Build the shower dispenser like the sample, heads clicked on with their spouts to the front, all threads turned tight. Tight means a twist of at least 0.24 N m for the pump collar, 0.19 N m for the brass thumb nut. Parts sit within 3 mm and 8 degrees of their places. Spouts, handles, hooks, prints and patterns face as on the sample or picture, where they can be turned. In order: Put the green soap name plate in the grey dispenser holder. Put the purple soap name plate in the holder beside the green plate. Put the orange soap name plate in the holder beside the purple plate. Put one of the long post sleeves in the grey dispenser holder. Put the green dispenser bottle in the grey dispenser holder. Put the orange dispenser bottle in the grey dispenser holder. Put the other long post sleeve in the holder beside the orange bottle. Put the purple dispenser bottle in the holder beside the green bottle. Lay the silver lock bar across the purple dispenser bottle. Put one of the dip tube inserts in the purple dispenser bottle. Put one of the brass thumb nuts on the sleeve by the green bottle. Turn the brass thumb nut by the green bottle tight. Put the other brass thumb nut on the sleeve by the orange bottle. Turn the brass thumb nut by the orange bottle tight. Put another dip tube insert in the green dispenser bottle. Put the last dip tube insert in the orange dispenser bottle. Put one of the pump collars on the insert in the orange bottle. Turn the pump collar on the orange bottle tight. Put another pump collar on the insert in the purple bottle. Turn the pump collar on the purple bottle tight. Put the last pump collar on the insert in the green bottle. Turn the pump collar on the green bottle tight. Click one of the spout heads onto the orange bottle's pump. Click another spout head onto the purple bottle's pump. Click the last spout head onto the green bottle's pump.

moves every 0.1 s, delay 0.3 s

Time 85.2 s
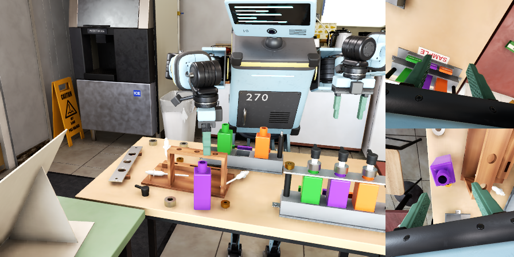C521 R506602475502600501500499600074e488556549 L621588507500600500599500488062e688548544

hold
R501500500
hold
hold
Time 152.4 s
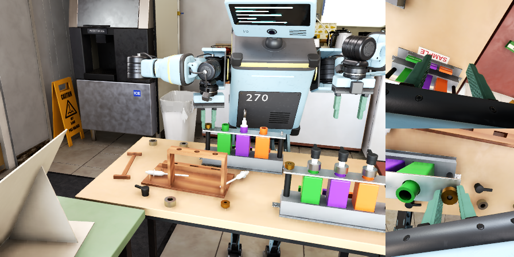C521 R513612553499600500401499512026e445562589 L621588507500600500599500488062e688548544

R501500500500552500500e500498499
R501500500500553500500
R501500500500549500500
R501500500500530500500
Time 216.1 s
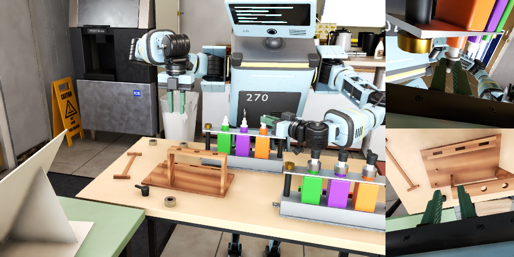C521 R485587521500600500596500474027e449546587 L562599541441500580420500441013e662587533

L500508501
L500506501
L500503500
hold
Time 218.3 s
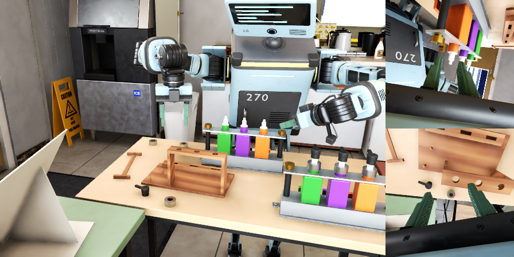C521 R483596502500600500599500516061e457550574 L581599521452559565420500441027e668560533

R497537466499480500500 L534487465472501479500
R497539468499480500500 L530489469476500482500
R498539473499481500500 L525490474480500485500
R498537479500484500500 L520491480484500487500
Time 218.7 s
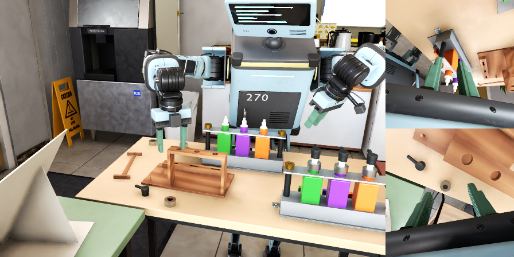C521 R482611486500600500589500546061e467557562 L597593505478593530420500441027e668542538

R498534485500486501500 L515492484487500490500e497483507
R499528491499489501500 L510495489491500493500
R500522495499492500500 L506497494495500496500
R500515498 L503499498
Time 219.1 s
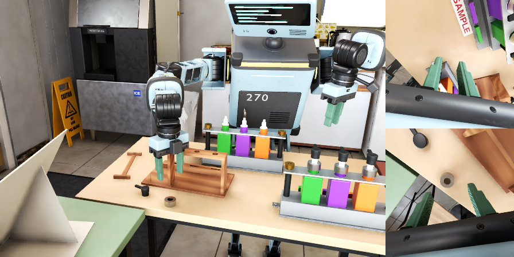C521 R481627477500600500575500566061e478567553 L606589495497600505420500440027e668533541

R500510499500498500500
L500500500
hold
hold
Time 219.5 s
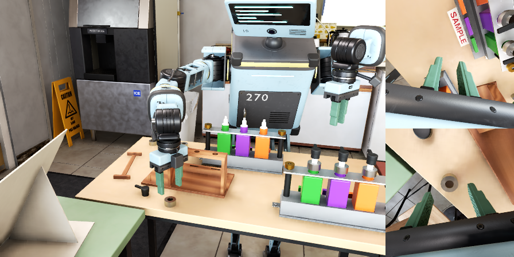C521 R481634476500600500569500572061e480571552 L607588494500600501420501440027e668532542

R500500500
R500501500
R500504500
R500508500
R500514500
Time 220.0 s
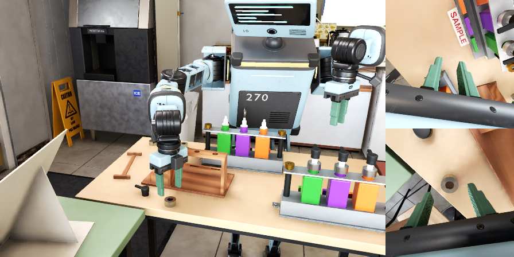C521 R481635476500600500569500572061e480571552 L607588494500600501420501440027e668532542

R500519500
R500520500e504507498
R500516499
R500510499
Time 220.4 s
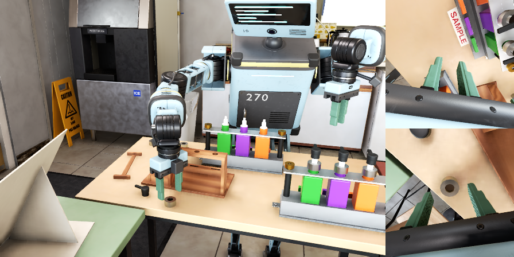C521 R481640476500600500569500572061e481575552 L607588494500600501420501440027e668532542

R500507500
hold
R500501500
hold
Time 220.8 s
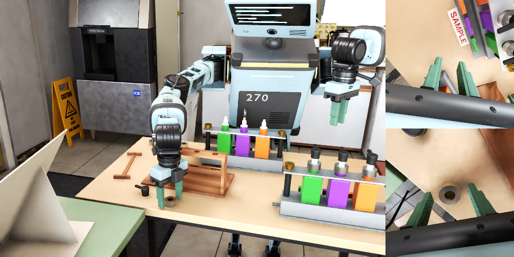C521 R481645475500600500569500572061e483577551 L607588494500600501420501440027e668532542

hold
R500500500500500500471
hold
hold
hold
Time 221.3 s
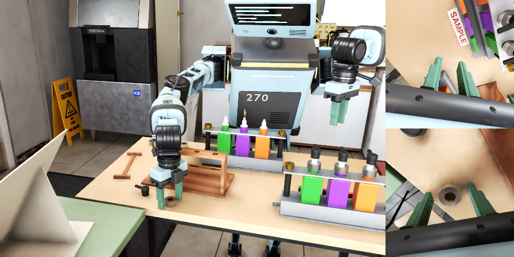C521 R481646475500600500569500572057e483577551 L607588494500600501420501440027e668532542

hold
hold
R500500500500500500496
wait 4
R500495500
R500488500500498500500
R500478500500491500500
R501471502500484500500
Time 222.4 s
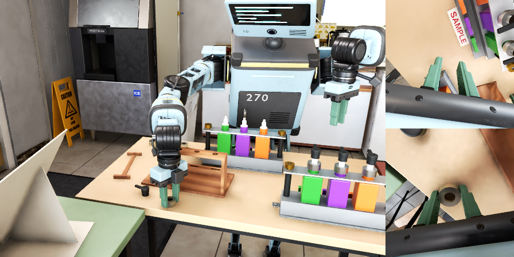C521 R481646475500600500569500572035e482577551 L607588494500600501420501440027e668532542

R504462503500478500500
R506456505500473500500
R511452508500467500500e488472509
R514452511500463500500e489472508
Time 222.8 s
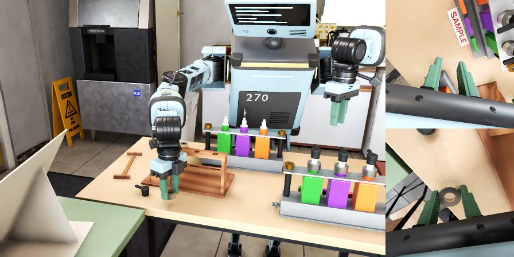C521 R481635476500600500556500583036e479570553 L607588494500600501420501440027e668532542

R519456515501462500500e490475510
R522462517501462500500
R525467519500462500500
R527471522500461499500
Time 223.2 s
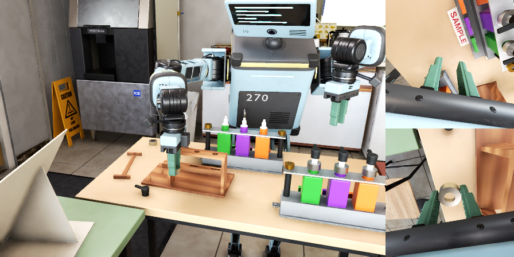C521 R486615480500600499509501600036e474559557 L607588494500600501420501440027e668532542

R530475524501461500500e493487509
R533479525501462500500e496487507
R536482527501462500500e496490507
R537486529500462499500e496494505
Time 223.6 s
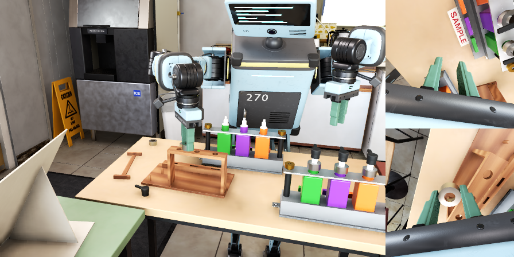C521 R497601489500600499453501588035e470552561 L607588494500600501420501440027e668532542

R538489530500462499500e499495502
R540492531501462500500e502496500
R542494532501461500500e505497497
R543496532500461500500e508496495
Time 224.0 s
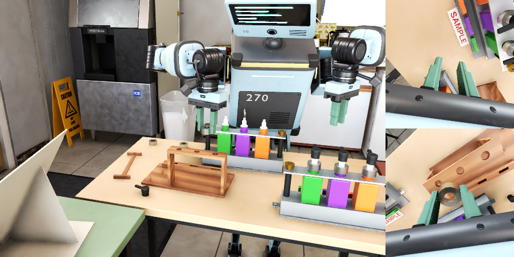C521 R513594501500600499412500548035e468549563 L607588494500600501420501440027e668532542

R542497532500462500500e510495494
R542497532501462500500
R542498532501462500500
R541500532500462499500
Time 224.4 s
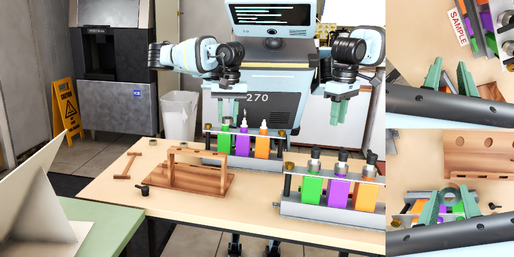C521 R531592515499600499400499491035e472547561 L607588494500600501420501440027e668532542

R537501529500464499500e519498489
R533502526501466500500
R529504522501470500500
R524507519500475500500
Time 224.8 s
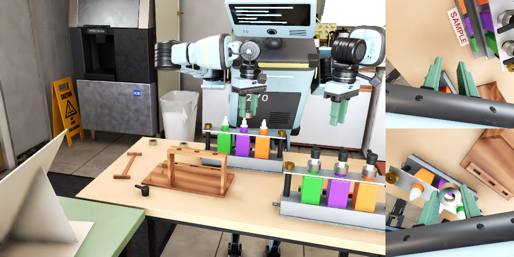C521 R549591528499600499421499438035e479547556 L607588494500600501420501440027e668532542

R517508513500480499500
R511509509500484500500e506503496
R505510504500491500500
R502509501500497500500
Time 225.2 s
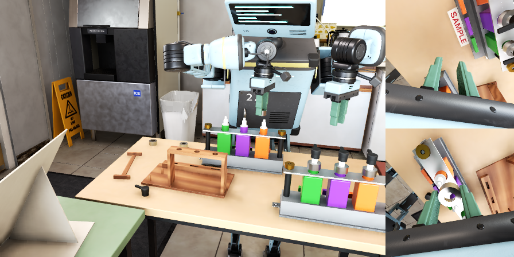C521 R560594537499600499454499411035e486548552 L607589494500600501420501440027e668532542

hold
R500502500500500500500
hold
hold
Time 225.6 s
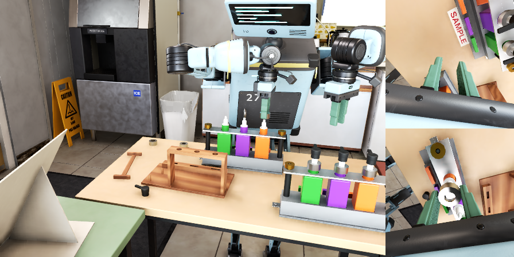C521 R562597539499600499464499407035e487550551 L607588494500600501420501440027e668532542

R500504500500498500500
R499509500500495500500
R499514500500494500500
R499517500500493500500
R500515500500495500500
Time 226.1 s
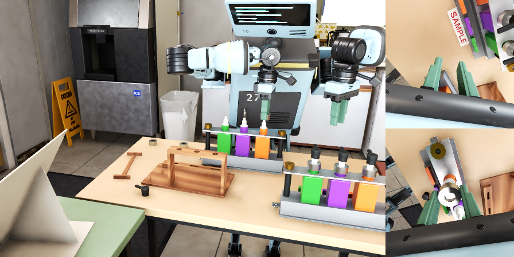C521 R563599539499600499467499406035e487551551 L607588494500600501420501440027e668532542

R500510500
R500508500500499500500
R500508500
R500507500
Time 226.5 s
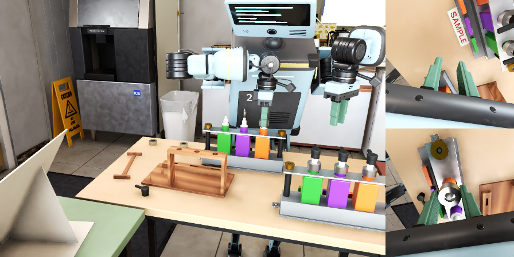C521 R562605539499600499474499403035e487555550 L607588494500600501420501440027e668532542

R500508500
hold
hold
R499502500
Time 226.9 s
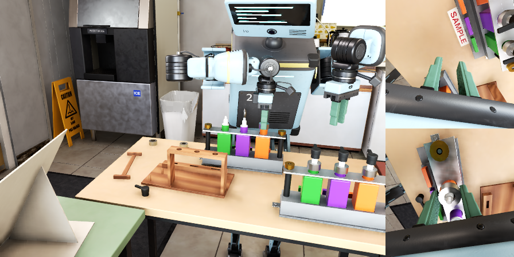C521 R562607539500600499475499403035e486556550 L607588494500600501420501440027e668532542

R499498500
R501497500
hold
R501499500
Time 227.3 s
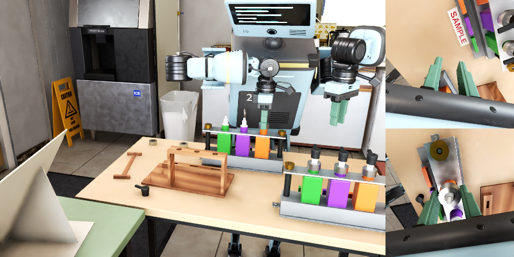C521 R562607539499600499475499403035e486556550 L607589494500600501420501440027e668532542

R500501500e500497500
R500504500e500498500
R500506500
R500505500
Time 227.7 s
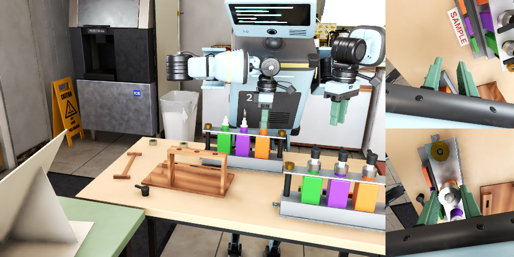C521 R563606539499600499475499403035e487555550 L607588494500600501420501440027e668532542

hold
hold
hold
R500501499
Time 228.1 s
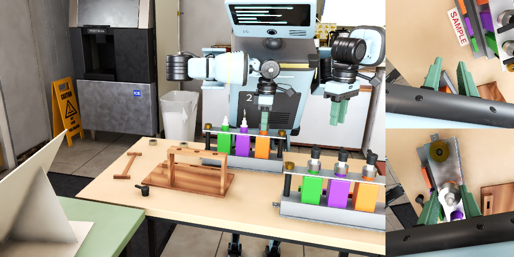C521 R562608539499600499475499403035e487556550 L607588494500600501420501440027e668532542

R500503499
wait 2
R500503500500523499500
R500503500500547499500e499495501
R500503500500556500500
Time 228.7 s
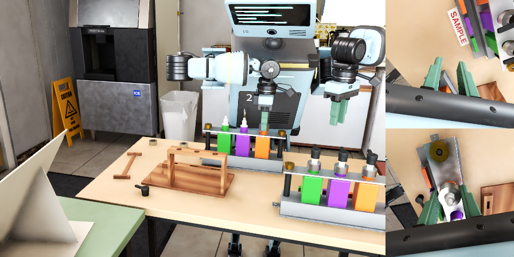C521 R562608539499600499475499403035e487556550 L607588494500600501420501440027e668532542

R501503500500557500500
R500503500500557499500e500493502
R500503499500557499500
R500503499500557500500
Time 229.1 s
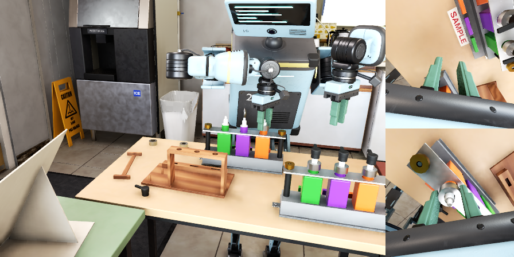C521 R562608539499600499416499446035e487554550 L607588494500600501420501440027e668532542

R501503500500557500500e501490502
R501503500500558500500
R500503500500558500500
R500503499500557499500e501493502
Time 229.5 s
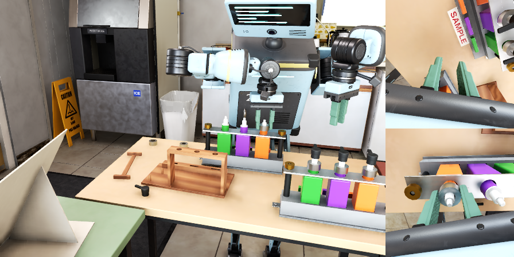C521 R562608539499600499404499527035e487550551 L607588494500600501420501440027e668532542

R500503500500557499500
R501503500500557500500e503490502
R501503499500557500500
R500503499500557499500e502490503
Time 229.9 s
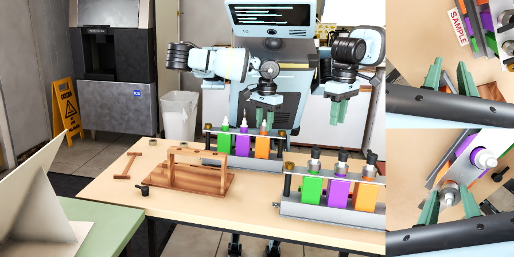C521 R562608539500600499456500590035e487546552 L607588494500600501420501440027e668532542

R500503499500558499500
R500503500500557500500
R501502500500557500500e504489503
R501502500500557500500
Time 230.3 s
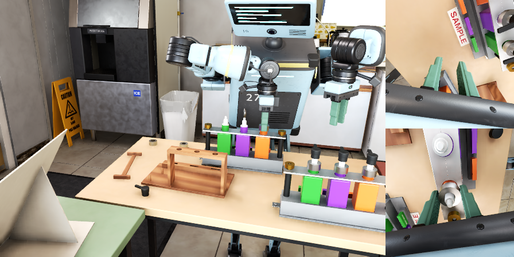C521 R562608539500600500538501593035e488541553 L607588494500600501420501440027e668532542

R500502500500558500500e505487504
R500502499500557500500
R500502500500557500500e505486505
R500502500499558500500
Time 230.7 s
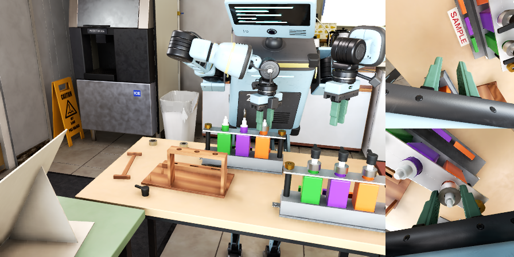C521 R562609539499600499594501533035e490536555 L607588494500600501420501440027e668532542

R500502500499557500500e507484506
R500502499500557500500
R500502499500557499500e510485506
R500502500500557499500
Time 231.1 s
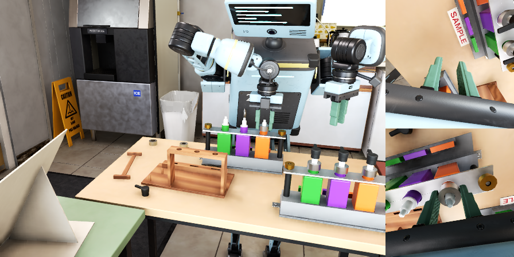C521 R562609539499600499588500452035e492530557 L607588494500600501420501440027e668532542

R500502500500554500500e510484507
R500502500500534500500
R500502499500513500500
hold
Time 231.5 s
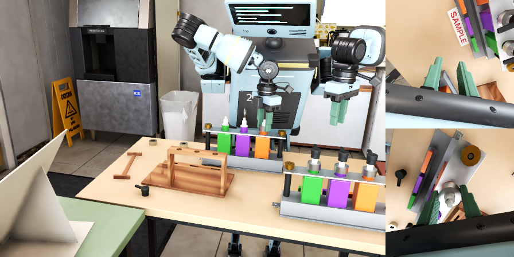C521 R562609539499600499525500403035e496523560 L607588494500600501420501440027e668532542

hold
R500502500500500500513
hold
hold
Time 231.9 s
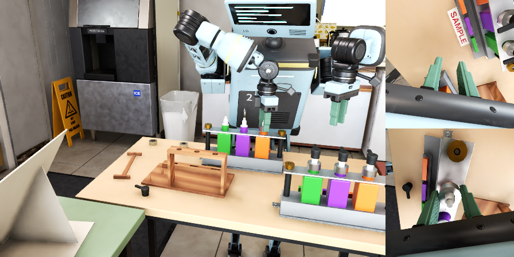C521 R562609539499600500513500401035e496522561 L607588494500600501420501440027e668532542

hold
R500500500499496500500
R500500500499477500500
R500500500500457500500e492513494
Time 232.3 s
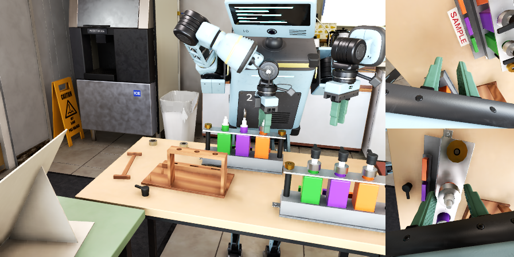C521 R562609539499600500513500401048e497522560 L607588494500600501420501440027e668532542

R500500500501447500500
R500500499500445500500e492515494
R500500500500445500500
R500500500500445500500
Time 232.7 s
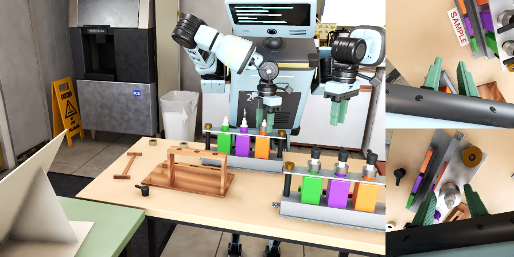C521 R562609539499600499562500421048e494527558 L607588494500600501420501440027e668532542

R500500500500445500500e495513495
R500500500500446500500
R500500500500446500500
R500501500500445500500e496512496
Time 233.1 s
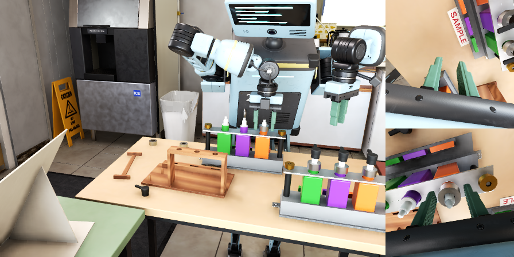C521 R562609539500600499600500492048e491534556 L607588494500600501420501440027e668532542

R500500500500445500500
R500500500500445501500
R500500500500446500500e497510497
R500500500500445500500
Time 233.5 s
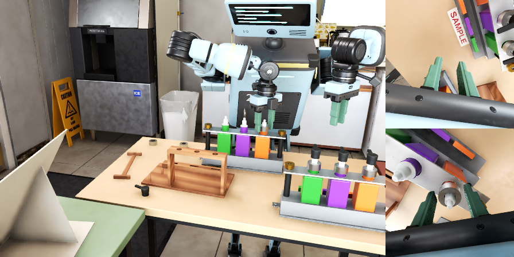C521 R562609539500600499574501567048e489539554 L607588494500600501420501440027e668532542

R500500500499445500500
R500501500500445500500e500510497
R500500500500445500500
R501500500500445500500
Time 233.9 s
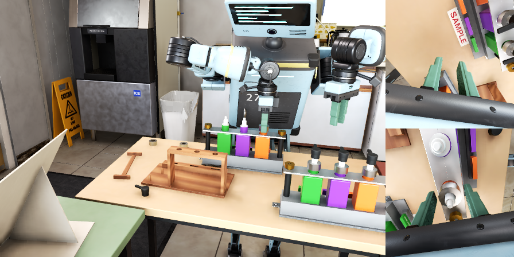C521 R562609539500600499502501600048e488544553 L607588494500600501420501440027e668532542

R500500500500445500500e499508498
R500500500500445500500
R500500500499446500500
R500500500499446500500e499506499
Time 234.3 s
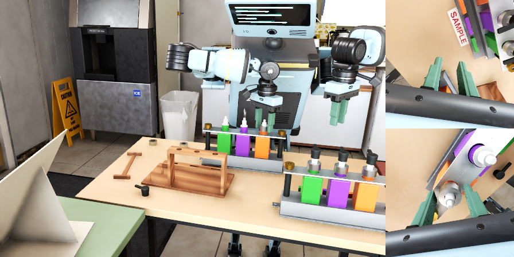C521 R563609539500600500428500570048e487548552 L607588494500600501420501440027e668532542

R500500500500445500500
R500500500500445500500
R500500500500445500500e500509498
R500500500500445500500
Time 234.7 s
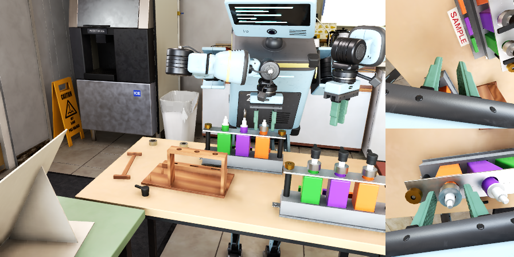C521 R563609539500600499400500496048e487552551 L607588494500600501420501440027e668532542

R500500500500445500500e500505499
R500501500500449500500
R500500500499468500500
R500500500500488500500
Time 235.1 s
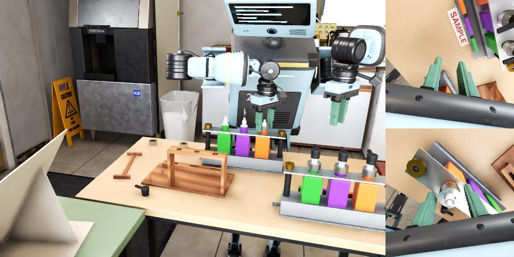C521 R563609539500600500435499424048e487555550 L607588494500600501420501440027e668532542

hold
hold
R500500500500501500484
hold
